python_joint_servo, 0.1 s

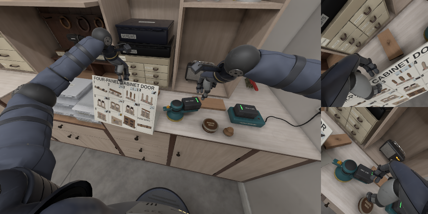R joints 104 39 -89 113 70 -77 64, 532 -86 302, 1 0 -100, 98 22 1, 32, tips 15 24 124, 24 70 125, 6 70 126, -10 40 66, -22 39 60. L joints 81 49 -61 79 73 -95 21, 598 333 267, -34 3 -94, -94 6 34, 25, tips 15 -27 124, 24 -67 125, 6 -67 125, -10 -40 66, -21 -39 59. Torso joints 765. Base. Head 12 47. Camera 128 17 616, 67 14 -73, 21 -98 0
right.servo_j([1.808, 0.681, -1.561, 1.974, 1.221, -1.342, 1.126])
right.gripper.move(0.032)
right.move_thumb(0.015, 0.024, 0.124)
right.move_index(0.024, 0.070, 0.125)
right.move_middle(0.006, 0.070, 0.126)
right.move_ring(-0.010, 0.040, 0.066)
right.move_little(-0.022, 0.039, 0.060)
left.servo_j([1.422, 0.858, -1.071, 1.382, 1.273, -1.653, 0.373])
left.gripper.move(0.025)
left.move_thumb(0.015, -0.027, 0.124)
left.move_index(0.024, -0.067, 0.125)
left.move_middle(0.006, -0.067, 0.125)
left.move_ring(-0.010, -0.040, 0.066)
left.move_little(-0.021, -0.039, 0.059)
torso.move(0.765)
base.move(0.000, 0.000, 0.000)
head.move(0.209, 0.821)

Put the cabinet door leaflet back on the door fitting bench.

right.move_little(-0.021, 0.039, 0.059)
left.servo_j([1.397, 0.876, -1.069, 1.414, 1.273, -1.639, 0.387])
left.gripper.move(0.028)
left.move_thumb(0.015, -0.025, 0.124)
left.move_index(0.024, -0.069, 0.125)
left.move_middle(0.006, -0.068, 0.126)
left.move_ring(-0.010, -0.041, 0.066)
left.move_little(-0.021, -0.039, 0.060)
head.move(0.211, 0.820)
